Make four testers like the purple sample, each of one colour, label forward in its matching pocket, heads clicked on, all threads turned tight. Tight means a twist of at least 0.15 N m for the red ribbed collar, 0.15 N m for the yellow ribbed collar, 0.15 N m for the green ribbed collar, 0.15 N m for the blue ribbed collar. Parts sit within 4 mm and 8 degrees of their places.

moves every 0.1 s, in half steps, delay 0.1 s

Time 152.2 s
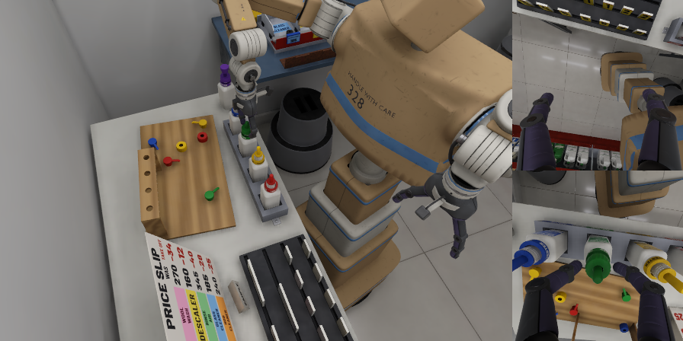C555 R489718438501600500569500428045t500469646i500530646e477627485 L582667330500600500443500582126t500575646i500426647e635597313

R502498501500384500500
R502498501500384500500e502494496
R502498501499384502500
R502496501499382502500
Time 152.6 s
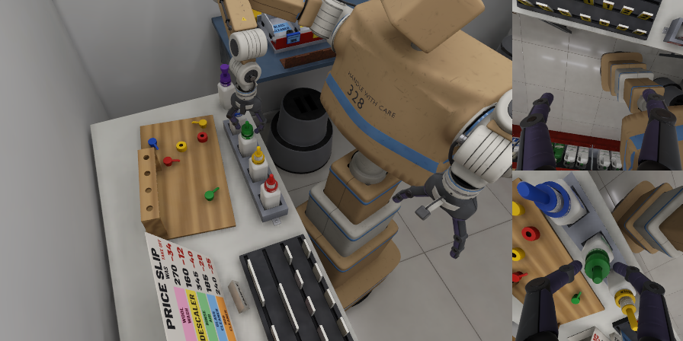C555 R489718438500600500600500495045t500469646i500530646e478626485 L582667330500600500443500582126t500575646i500426647e635597313

R501498503500386500500
R501498503500386500500e502494496
R502498501500384500500
R502496501500382500500
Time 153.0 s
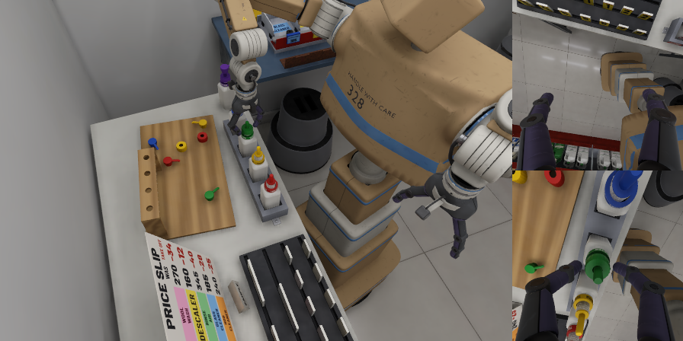C555 R489718438500600500570500572045t500469646i500530646e478625484 L582667330500600500443500582126t500575646i500426647e635597313

R502498501500384500500
R502498501499384502500e503494499
R504498502500382500500
R504496502500386500500
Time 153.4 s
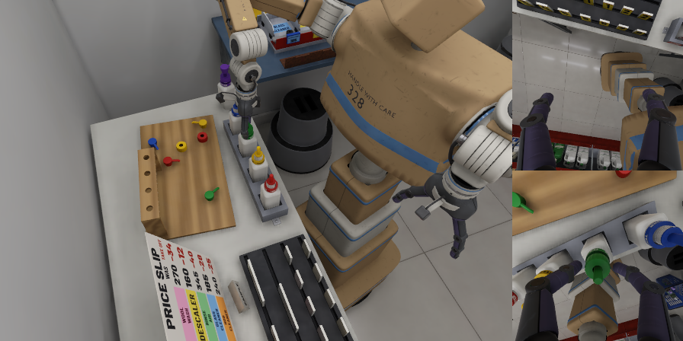C555 R489718438500600500479500598045t500469646i500530646e478624484 L582667330500600500443500582126t500575646i500426647e635597313

R502496501500386500500
R501498503500384500500e501496498
R501498503500384500500t500505500i500495500
R502498501500384500500
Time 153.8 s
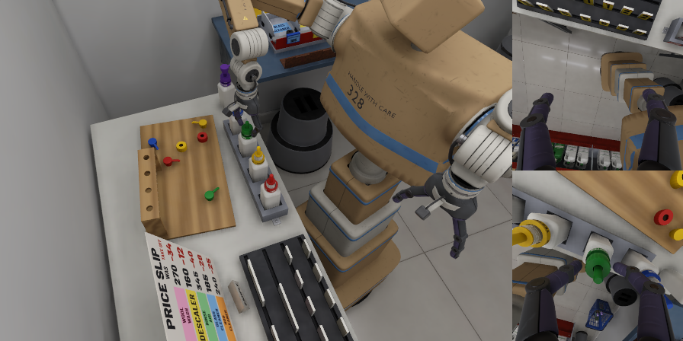C555 R489718438500600500419500558044t500469646i500530646e478624484 L582667330500600500443500582126t500575646i500426647e635597313

R502498501500392500500e501496498
R502498501498434499500t500504500i500495500
R502498501498476499500t500504500i500496500
Rt500504500i500495500
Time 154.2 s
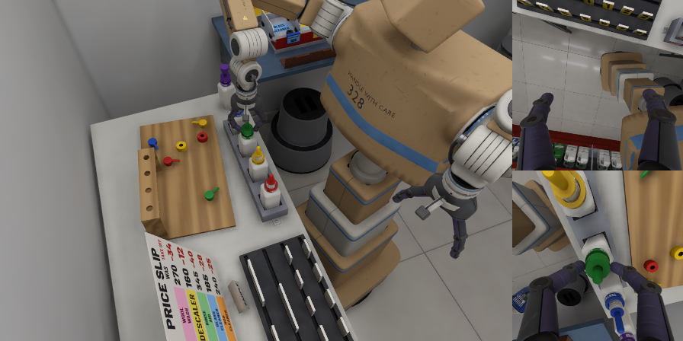C555 R489718438500600499400500500033t500475646i500525646e478623485 L582667330500600500443500582126t500575646i500426647e635597313

R501498503500500500500t500502499i500496499
Rt500508497i500488496
R502498501500508500500t500514495i500479492
R502498501500546500500t500519493i500473489
R502496501500590500500i500473489
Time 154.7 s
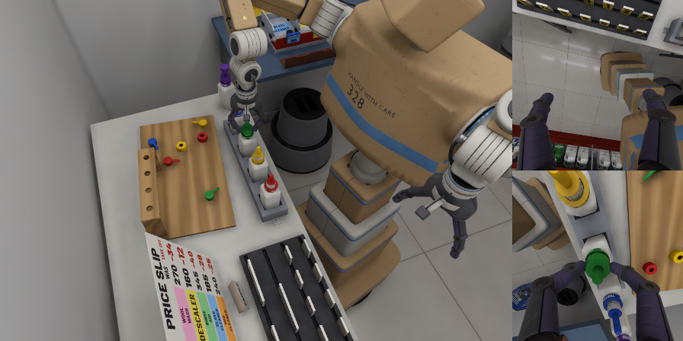C555 R489719438500600499401500513029t500477645i500523646e478624485 L582667330500600500443500582126t500575646i500426647e635597313

R502498501500612500500t500519493i500472489e500500496
R502498501500612500500
R502498501500612500500
R502498501500614500500
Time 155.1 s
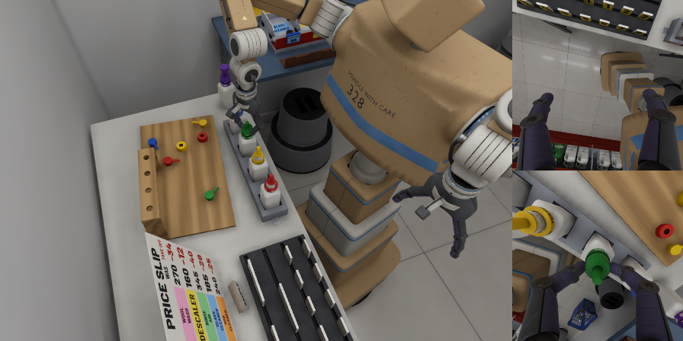C555 R489719438500600499442500582029t500477645i500522646e478624485 L582667330500600500443500582126t500575646i500426647e635597313

R502498501500616500500e500500496
R501498503500614500500
R503498503502614501500
R504498502500614500500
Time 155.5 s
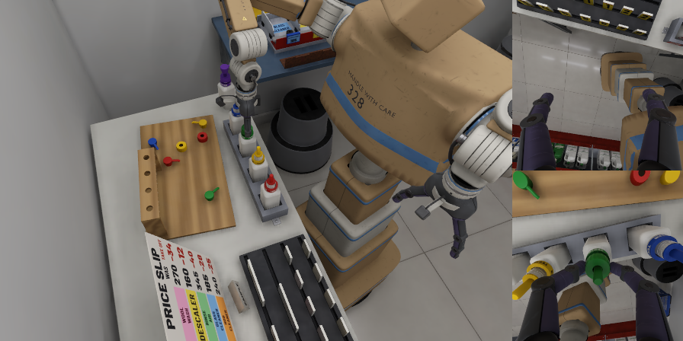C555 R489719438500600500513500599029t500477645i500522646e478625484 L582667330500600500443500582126t500575646i500426647e635597313

R502498501500614500500e500504496
R502498501500614500500
R502498501500616500500
R502498501500616500500e499502497
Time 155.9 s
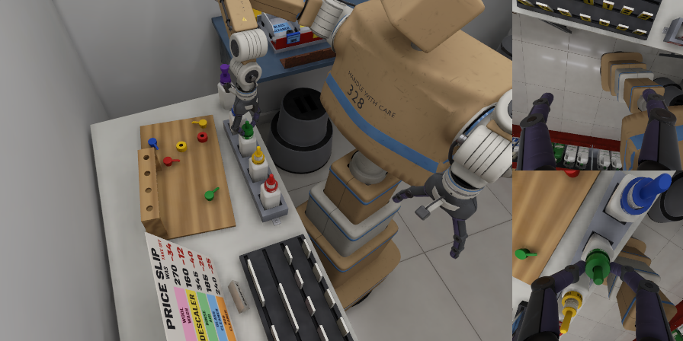C555 R489719438500600500588500548029t500477645i500522646e477626485 L582667330500600500443500582126t500575646i500426647e635597313

R501498503500616500500
R502498501500616500500
R502498501500616500500
R502496501500610500500e501500498
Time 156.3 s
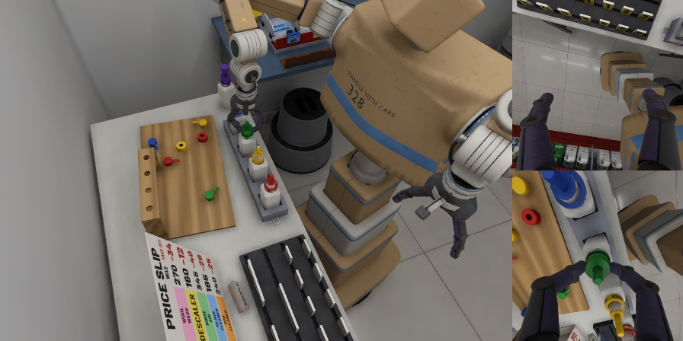C555 R489719438500600500597500474029t500477645i500522646e477627485 L582667330500600500443500582126t500575646i500426647e635597313

R503498503500586500500
R504498502500566500500
R502496501500554500500
R502496501500552500500
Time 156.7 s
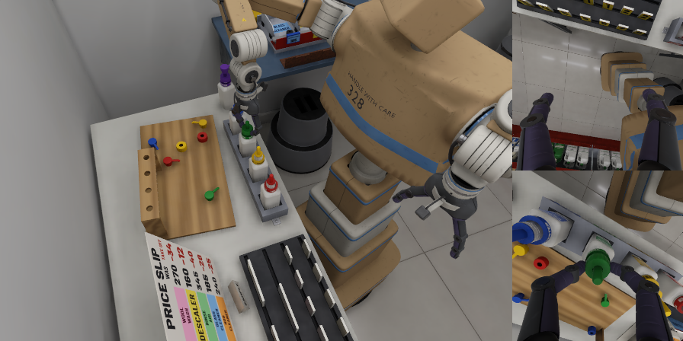C555 R489719438500600500565500424029t500477645i500522646e477627485 L582667330500600500443500582126t500575646i500426647e635597313

R502498501500552500500
R502498501500552500500
R502498501500552500500e499496502
R502498501500550500500
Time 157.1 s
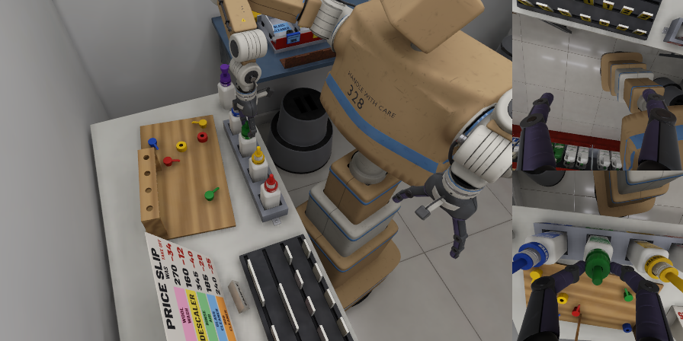C555 R489719438500600500526500404029t500477645i500522646e477628485 L582667330500600500443500582126t500575646i500426647e635597313

R502496501500550500500
R503496503500552500500
R503498503500552500500
R502498501500552500500
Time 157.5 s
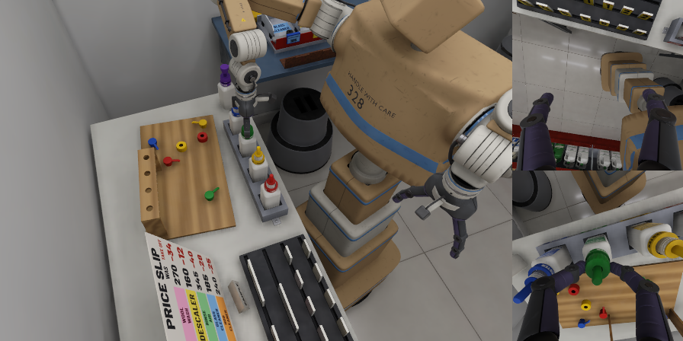C555 R489719438501600500489500401028t500477645i500523646e477628485 L582667330500600500443500582126t500575646i500426647e635597313

R502496501500552500500
R502498501500496500500
hold
hold
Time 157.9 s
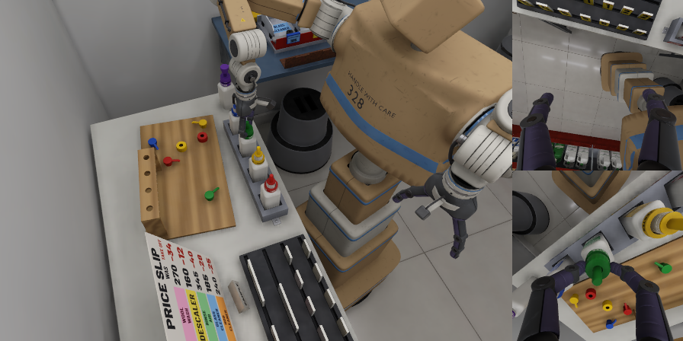C555 R489719438501600500481500402028t500477645i500523646e477629485 L582667330500600500443500582126t500575646i500426647e635597313

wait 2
Rt500516494i500476491
Rt500507498i500490497
Rt500499500i500501500
Rt500497500i500503500
Rt500495500i500504500
Rt500492500i500508500
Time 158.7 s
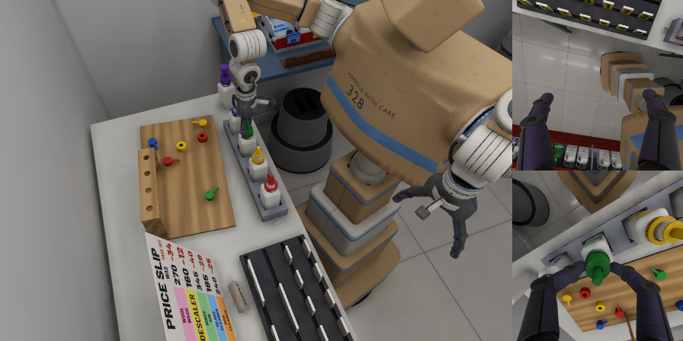C555 R489719438501600500481501402034t500475646i500525646e477629485 L582667330500600500443500582126t500575646i500426647e635597313

Ri500507500
Ri500505500
hold
hold
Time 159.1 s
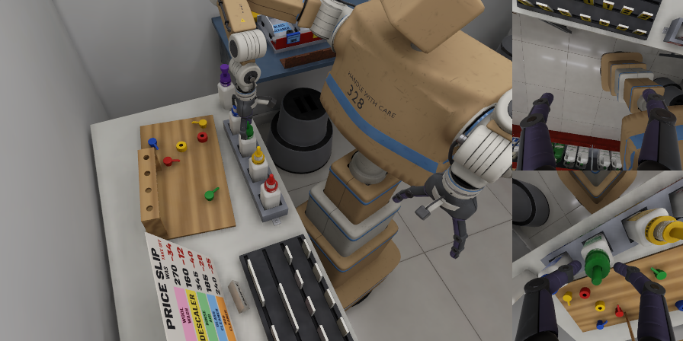C555 R489719438501600500481501402048t500468646i500532646e477629485 L582667330500600500443500582126t500575646i500426647e635597313

R501482503e506480501
R498466504500498500500e514462504
R488450508500492500500e516462513
R470446515500486500500t500497500i500502500e514472528
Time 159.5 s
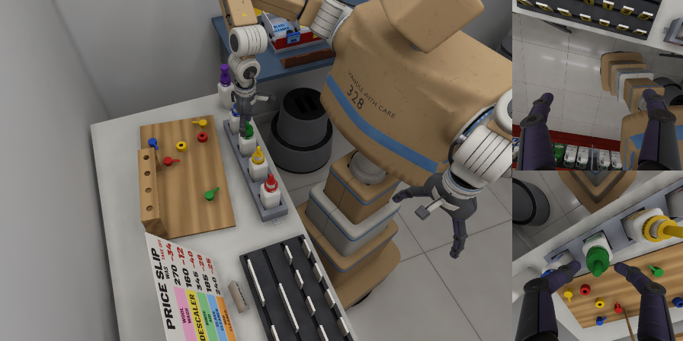C555 R488713439501600500484501401048t500467646i500532646e479623487 L582667330500600500443500582126t500575646i500426647e635597313

R438464528500472500500e509490539
R414494537500460500500i500502500e503510538
R406526542500452500500e496526529
R408552541499450502500e491534516
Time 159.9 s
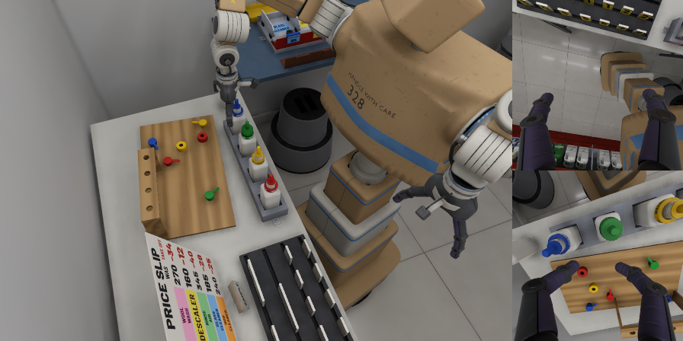C555 R469713446502600500515500401052t500465646i500534646e480624495 L582667330500600500443500582126t500575646i500426647e635597313

R416574538499448502500e487540501
R429582533500450504500e485548496
R437584530500454504500e483558493
R445578526500460504500e485562489
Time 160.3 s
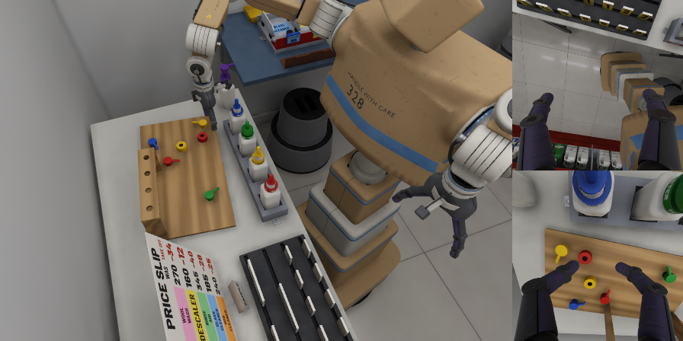C555 R455728452501600500545499411053t500465646i500534646e477634495 L582667330500600500443500582126t500575646i500426647e635597313

R461558520498470504500e491548492
R477538512499480502500e494532493
R491516505e496518494
hold
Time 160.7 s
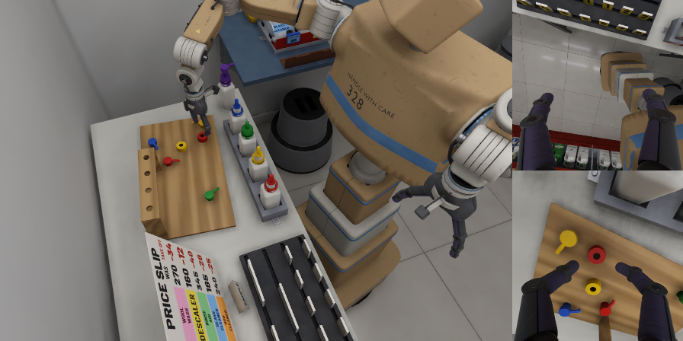C555 R449737455501600500559499419053t500465646i500534646e476641494 L582667330500600500443500582126t500575646i500426647e635597313

R502498501
hold
R502498501
R503508499
R503520499t500504500i500495500
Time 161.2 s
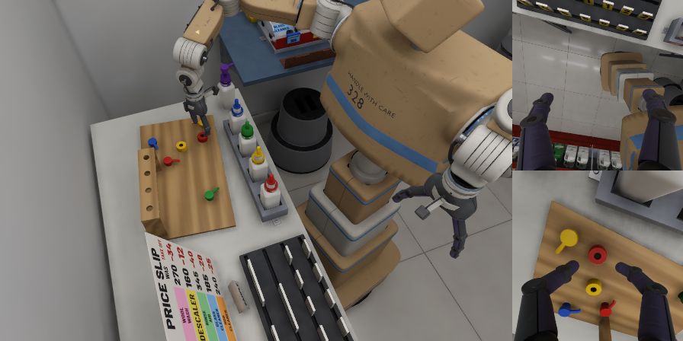C555 R448738455500600500558500419053t500465646i500534646e475642494 L582667330500600500443500582126t500575646i500426647e635597313

R503536499501498503500
R504548502t500504500
R502542501t500504500i500495500
R503528499t500504500i500495500
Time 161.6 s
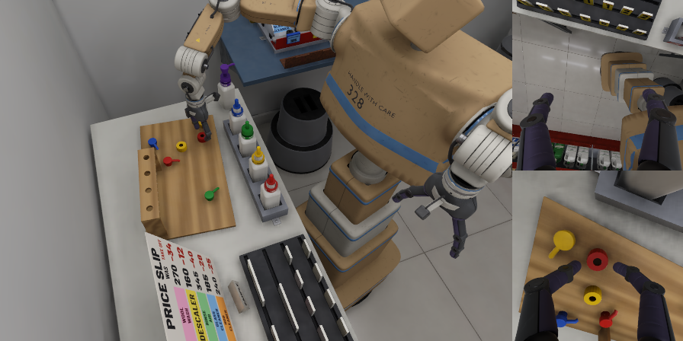C555 R448748455500600500559501419043t500469646i500529646e475647492 L582667330500600500443500582126t500575646i500426647e635597313

R502512501t500504500
Rt500504500i500496500
Rt500504500i500496500
Rt500504500i500496500
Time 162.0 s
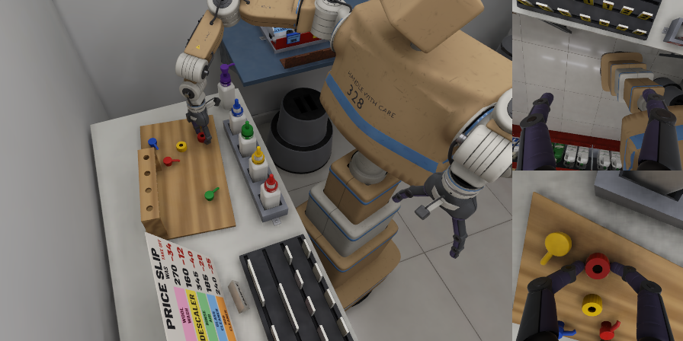C555 R448749455499600500559501419034t500474646i500525646e475648491 L582667330500600500443500582126t500575646i500426647e635597313

Rt500501500i500499500
Rt500504499i500492498
Rt500510497i500484495
Rt500515495i500477491
R504494500i500479492
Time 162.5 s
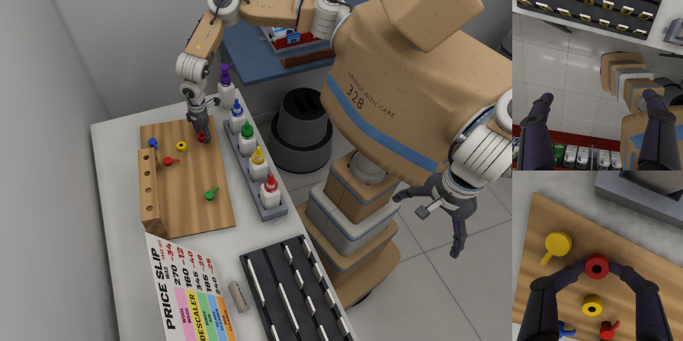C555 R448749455499600500559501419029t500476646i500522646e475648491 L582667330500600500443500582126t500575646i500426647e635597313

R504480500t500516495i500478492
R503462497500494500500i500479492
R513436486500468500500
R527418472500438500500
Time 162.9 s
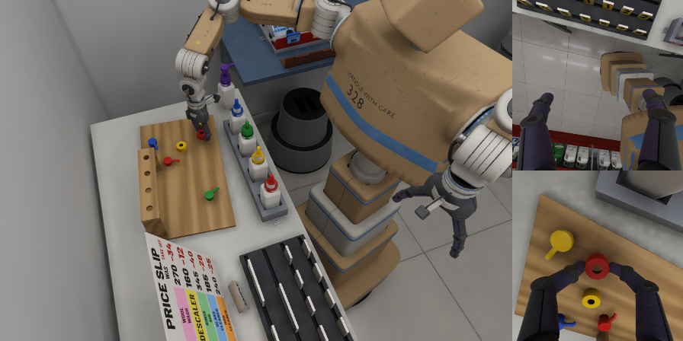C555 R450740453499600500572501430029t500476646i500522646e475644493 L582667330500600500443500582126t500575646i500426647e635597313

R539418460500412500500e504444485
R544428454501398498500e504446476
R545432452501392498500e505450469
R545432452501390498500e507450468
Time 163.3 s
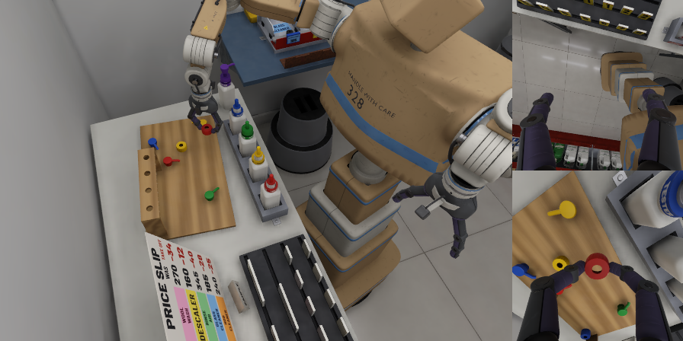C555 R458726444499600499599501488029t500476646i500522646e476632490 L582667330500600500443500582126t500575646i500426647e635597313

R544434454500392500500e511450465
R545432452500392500500
R545434452501392498500
R546436450501390498500
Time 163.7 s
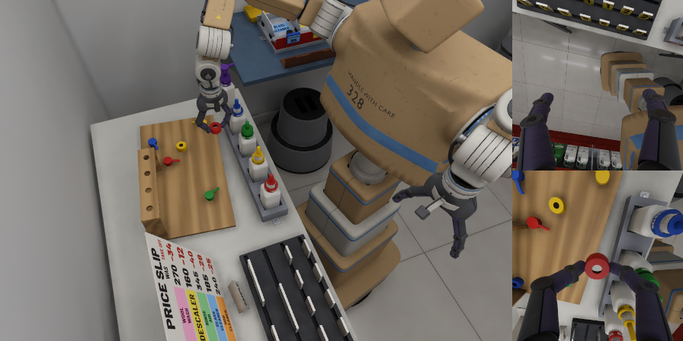C555 R468710432500600500570500571029t500476646i500522646e479621483 L582667330500600500443500582126t500575646i500426647e635597313

R547444451500390500500
R548452449500392500500e522458453
R552462446501390498500e523460447
R550470443499390497500e524468445
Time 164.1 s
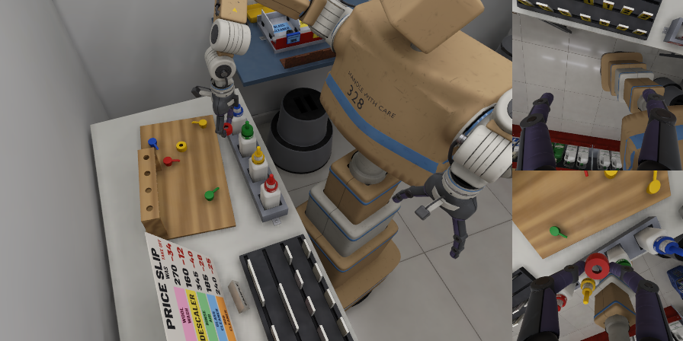C555 R478701421500600500497500600029t500476646i500522646e484612473 L582667330500600500443500582126t500575646i500426647e635597313

R554478440499388497500
R556488441499390497500
R557496438498390499500
R558504436498390499500
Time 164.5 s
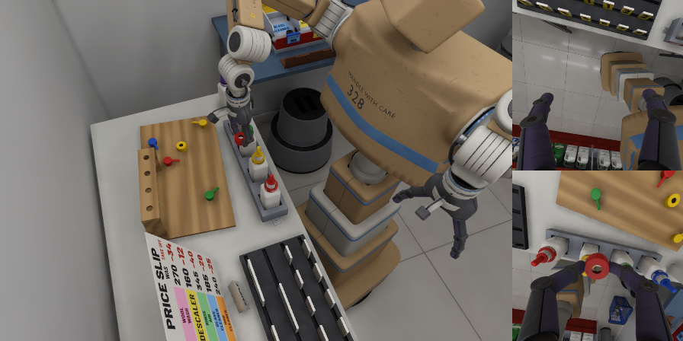C555 R488700409501600501432500573029t500476646i500522646e489608460 L582667329500600500443500582126t500575646i500426647e635597313

R558512436498392499500
R560514437498394499500
R557514438498394499500e546498428
R552514446498404499500
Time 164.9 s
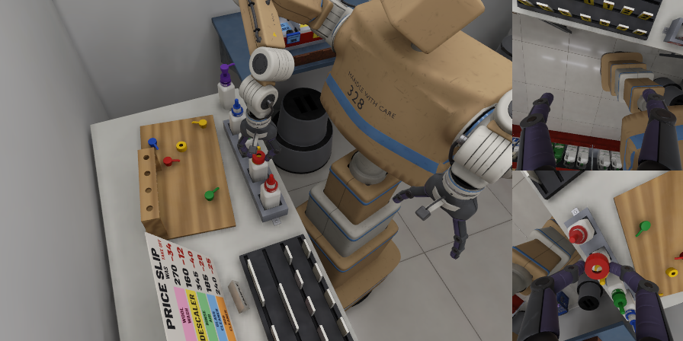C555 R502703393501600502400501494029t500476646i500522646e497607445 L582667329500600500443500582126t500575646i500426647e635597313

R539510460498428499500
R526504476498454499500
R510500491498478499500
R503498499
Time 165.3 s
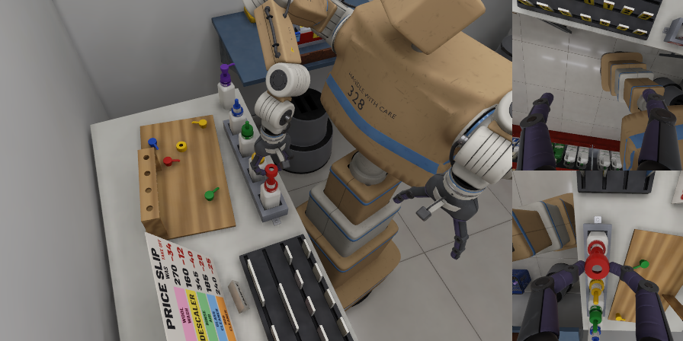C555 R507705388500600501406501465029t500476646i500522646e503607438 L582667329500600500443500582126t500575646i500426647e635597313

hold
hold
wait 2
R500498504
R499498506
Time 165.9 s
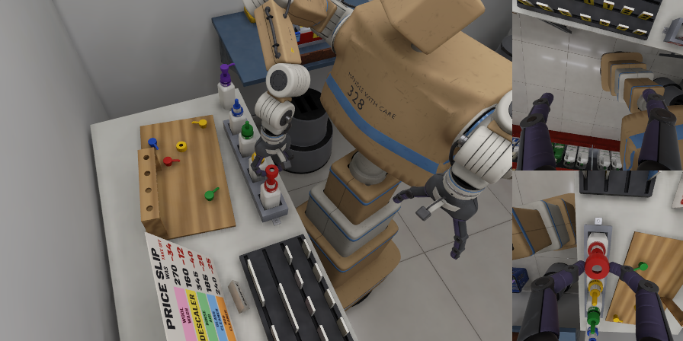C555 R507705388501600501406501465029t500476646i500522646e503607438 L582667329500600500443500582126t500575646i500426647e635597313

hold
hold
hold
R500510504
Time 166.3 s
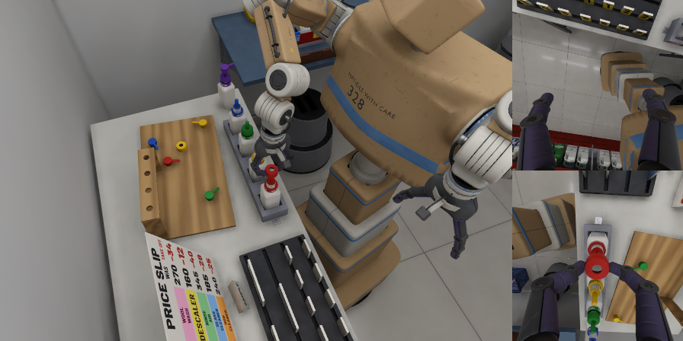C555 R506705388501600501406501465029t500476646i500522646e502607438 L582667329500600500443500582126t500575646i500426647e635597313

R502524505499500502500
R502540505
R500544504
R501538503
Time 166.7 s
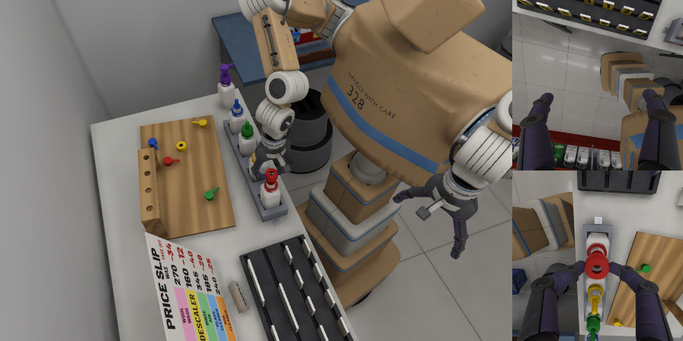C555 R506712389500600501406500465029t500476646i500522646e501612436 L582667329500600500443500582126t500575646i500426647e635597313

R501526503
R501514503
hold
hold
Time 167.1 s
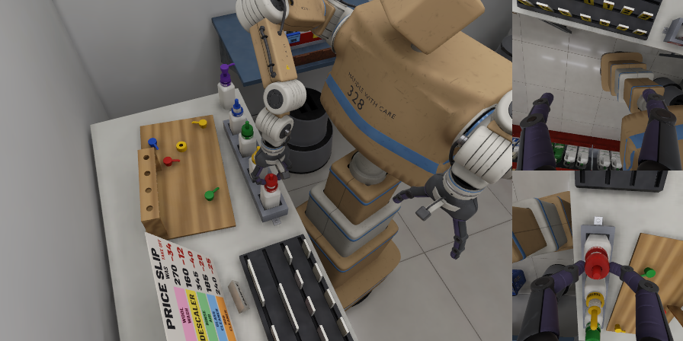C555 R507716388500600501406500465029t500476646i500522646e500614435 L582667329500600500443500582126t500575646i500426647e635597313

R500498504
R500498504498508499500
R500498504500548500500
R501500503500592500500
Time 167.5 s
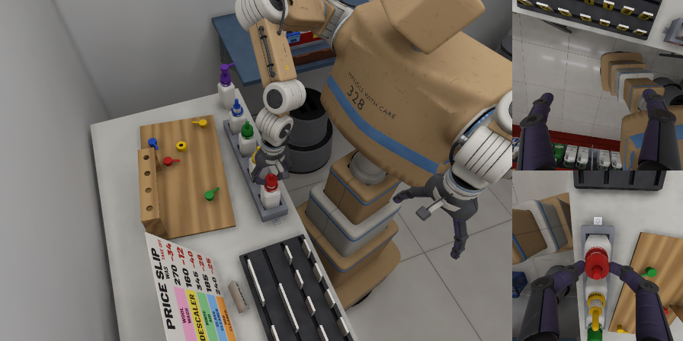C555 R507717389500600501402500479029t500476646i500522646e499615435 L582667329500600500443500582126t500575646i500426647e635597313

R501500503500614500500
R500500504500616500500
R500498504499618502500
R503498503499616502500
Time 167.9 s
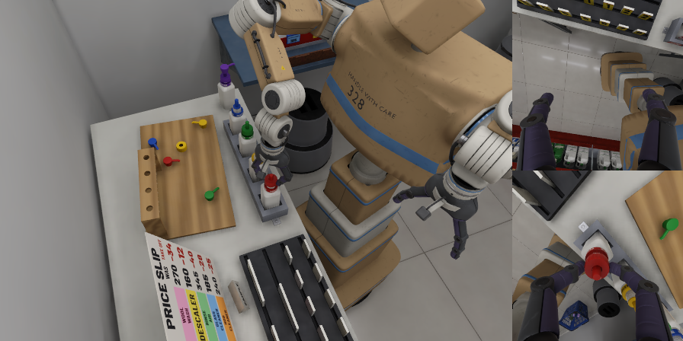C555 R507717389500600500426500567029t500476646i500522646e495620436 L582667329500600500443500582126t500575646i500426647e635597313

R503500503500620500500e490520498
R503500503500620500500
R501498503500618500500
R501500503500616500500
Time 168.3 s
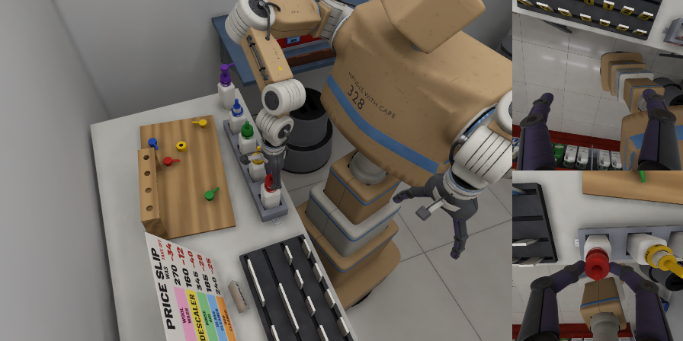C555 R507717389500600500504500600029t500476646i500522646e492624437 L582667329500600500443500582126t500575646i500426647e635597313

R501500503500618500500
R501498503500620500500e499508497
R501500503500618500500
R502500501500618500500e504500495
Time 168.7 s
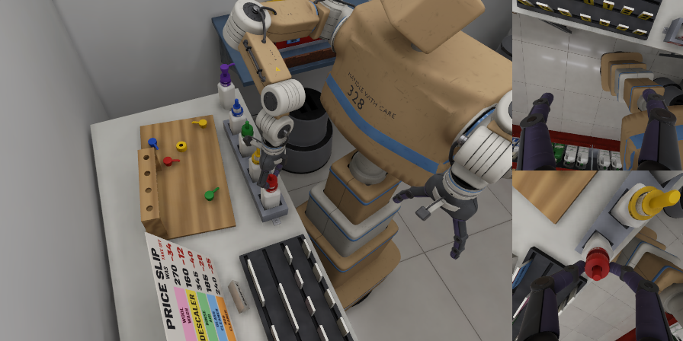C555 R507717388500600499579500561029t500476645i500522646e491627437 L582667329500600500443500582126t500575646i500426647e635597313

R501498503500618500500e504498495
R501498503500618500500e504498495
R501500503500618500500e502502496
R499500502500620500500e503498497
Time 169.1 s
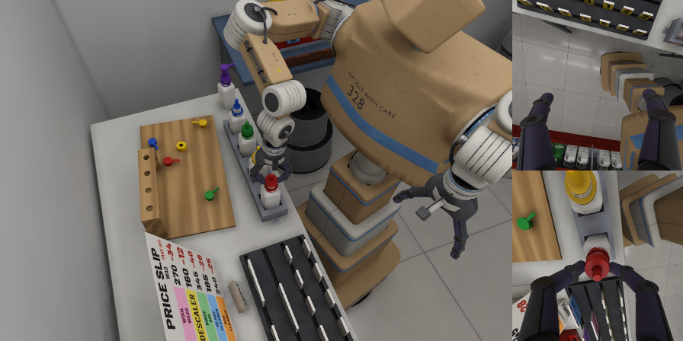C555 R507717388499600500598501478029t500476645i500522646e492627436 L582667329500600500443500582126t500575646i500426647e635597313

R499498502500616500500e501502498
R499498502500618500500e501502498
R499500502498618499500e500500500
R501500503498618499500e500500500
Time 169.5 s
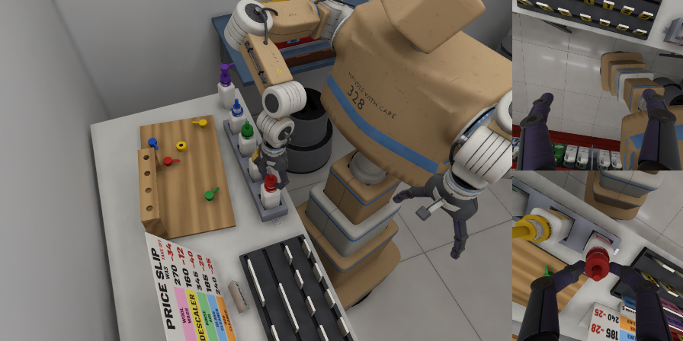C555 R507717388500600500555500417029t500476646i500522646e492627436 L582667329500600500443500582126t500575646i500426647e635597313

R500498504500618500500e498506499
R498498504500618500500e499508497
R498500504500618500500e500500500
R500500504500608500500t500512496i500484495
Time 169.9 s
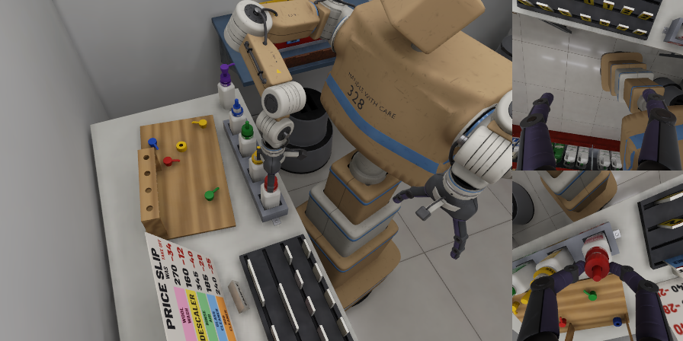C555 R506717388500600501473501404029t500476646i500522646e492627436 L582667329500600500443500582126t500575646i500426647e635597313

R500498504500566500500t500504499i500494499
R501498503498508499500t500499500i500501500
R501498503498450499500t500497500i500503500
R501498503500408500500t500495500i500505500
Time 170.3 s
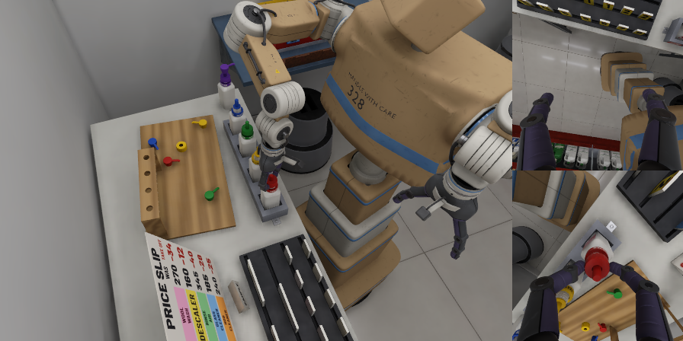C555 R507717388500600500460500408033t500474646i500524646e491628436 L582667329500600500443500582126t500575646i500426647e635597313

R501498503499388502500t500494500i500507500e513478495
R503498503500388500500t500495500
R503498503500388500500t500498500
R503498503500384500500e514478497
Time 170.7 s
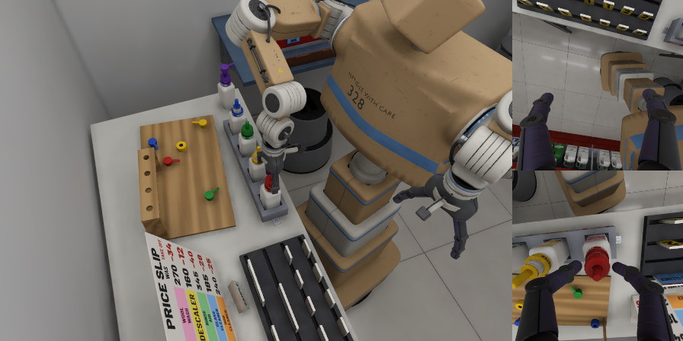C555 R507718388499600500550501413045t500468646i500530646e494623435 L582667329500600500443500582126t500575646i500426647e635597313

R502498505500386500500
R501496503500386500500
R501496503500388500500e514478497
R500498504500386500500
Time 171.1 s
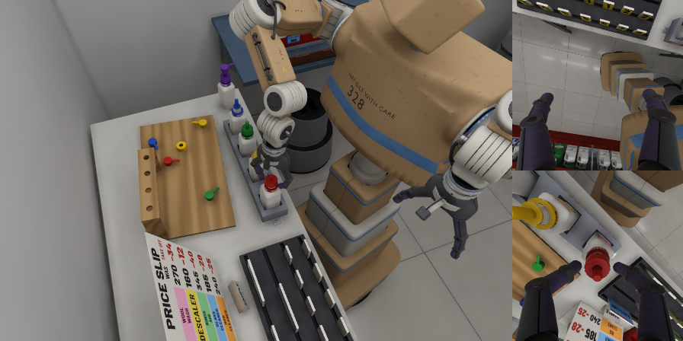C555 R507718388499600500598501479045t500469646i500531646e497618435 L582667329500600500443500582126t500575646i500426647e635597313

R500498504500384500500
R500498504500384500500e517482496
R500496504500386500500
R500498504500386500500
